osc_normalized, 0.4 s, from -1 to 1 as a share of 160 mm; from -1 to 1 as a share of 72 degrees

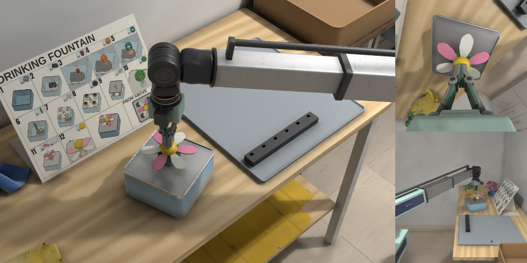R 806 -580 170, 0 0 -100, -59 81 0, 0. Base. Camera 1320 125 1109, -45 -52 -72, -76 65 0

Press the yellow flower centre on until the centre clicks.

[-0.004, -0.001, 0.118, 0.000, 0.000, 0.000, 1.00, 0.000, 0.000, 0.000]
